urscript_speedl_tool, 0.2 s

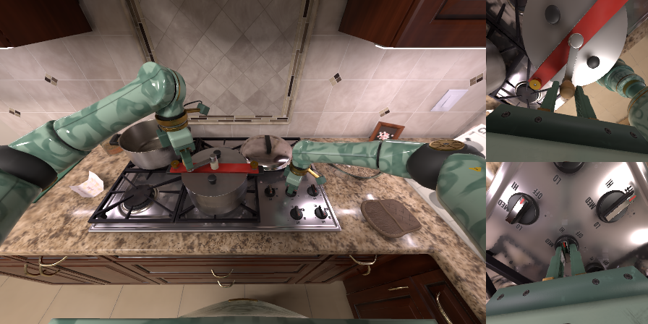R 203 561 401, -1 100 0, -51 0 -86, 13. L -165 334 340, 0 100 -1, 51 0 -86, 31. Base. Head 0 45. Camera 596, 0 71 71, 100 0 0

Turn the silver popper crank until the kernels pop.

speedl(in_tool([0.000, 0.000, 0.000, 0.00, 0.00, 0.00]), a=5) # right
rq_move(255) # right
speedl(in_tool([0.001, 0.038, 0.001, -0.01, 0.00, -0.47]), a=5) # left
rq_move(183) # left
set_base([0.000, 0.000, 0.00])
set_head([0.00, 0.00])
